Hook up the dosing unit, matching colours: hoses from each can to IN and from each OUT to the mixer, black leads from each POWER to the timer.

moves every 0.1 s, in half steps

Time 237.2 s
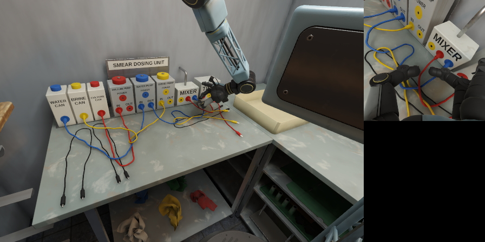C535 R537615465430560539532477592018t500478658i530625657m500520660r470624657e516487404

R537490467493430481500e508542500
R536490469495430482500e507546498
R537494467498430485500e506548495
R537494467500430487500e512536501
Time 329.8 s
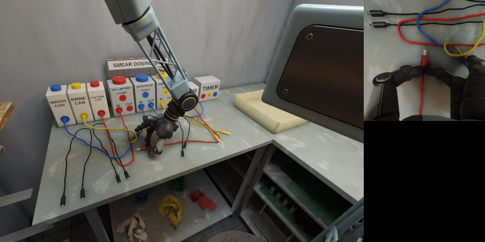C535 R477634384449585489463490593002t500485658i530606671m500510661r470615665e471476347

R499466510i500493504r500492505
R499464510t500510494i500494503m500483489r500492505e501474498
R499470510t500507497i500494503m500488493r500492505
R498480506t500506497i500495502r500492505
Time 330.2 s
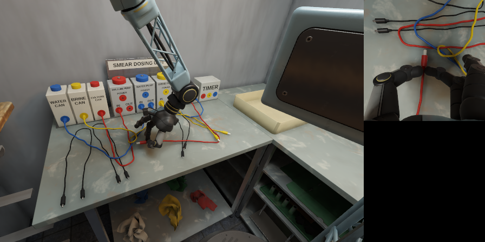C535 R477627386449585489464490593002t500485658i530598675m500510661r470605670e471470347

R501488504i500495502r500492504
R501496502r500492504
Rr500493504
hold
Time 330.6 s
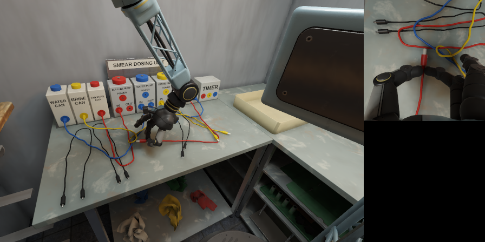C535 R477626386449585489463491593001t500485658i530595676m500509661r470597675e471469348

hold
Re505492512
Re515478534
Re523470549
